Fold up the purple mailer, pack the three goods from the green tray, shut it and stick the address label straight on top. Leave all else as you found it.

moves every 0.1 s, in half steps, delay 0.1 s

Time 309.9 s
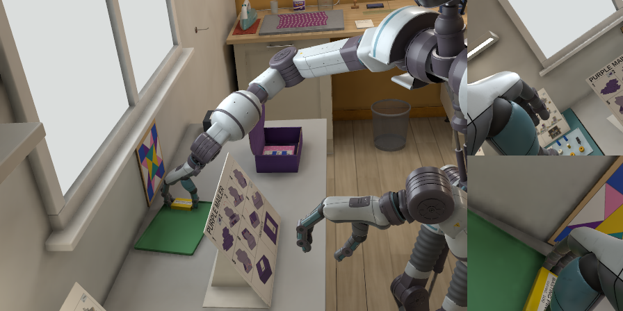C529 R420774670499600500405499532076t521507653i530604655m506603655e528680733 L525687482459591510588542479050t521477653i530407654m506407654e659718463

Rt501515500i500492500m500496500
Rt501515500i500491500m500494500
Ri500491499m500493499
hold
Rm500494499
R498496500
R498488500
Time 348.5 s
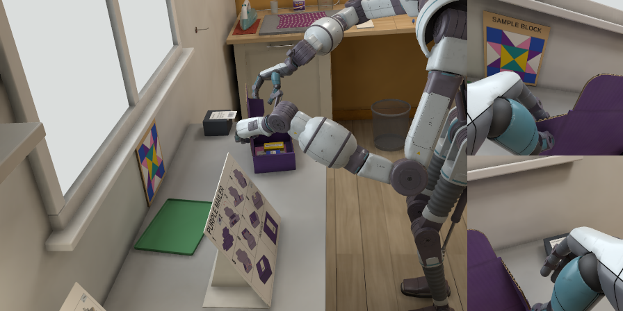C529 R502734791468579447417503556046t521525653i529591655m505591654e621677885 L485736711497571570600499505000t522452653i531435655m506433654e610746634

R449502514502450498500
R455504491502458500500
R459508475500462500500
R460510471500462500500
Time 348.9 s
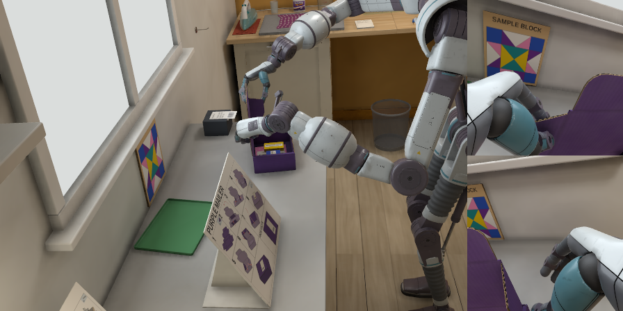C529 R493735792489580441403504524046t521525653i530591655m505591654e617667885 L486736711497571570600499505000t522452653i531435655m506433654e610746634

R469506480500472500500
R485500492
hold
R500498500
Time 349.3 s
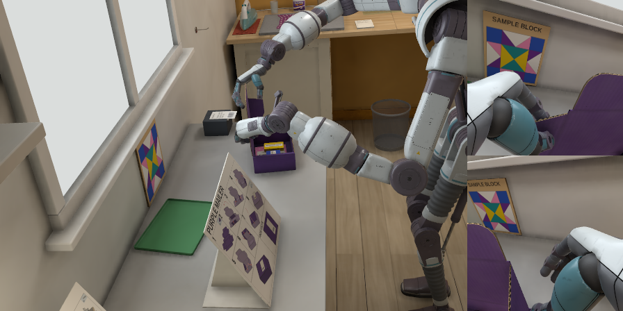C529 R488736789499580440400505508046t521525653i530591655m505591654e608663880 L485736711497571570600499505000t522452653i531435655m506433654e610746634

hold
R497502490498494502500
R497506476497484504500
R496508468495478505500e480510486
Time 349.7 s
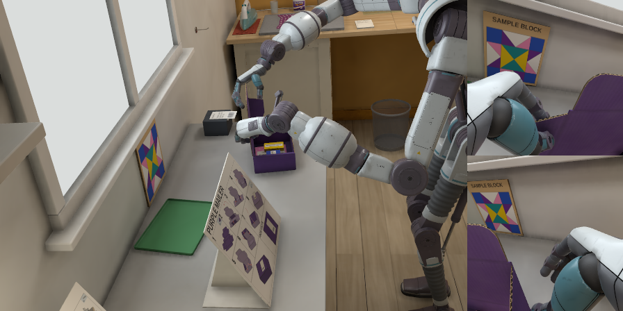C529 R488736787500580439400504505046t521525653i530591655m505591654e607663880 L486736711497571570600499505000t522452653i531435655m506433654e610746634

R496506466493478505500e482518484
R500504468493482505500e488528485
R506502467490486501500e495530489
R508502465490488499500
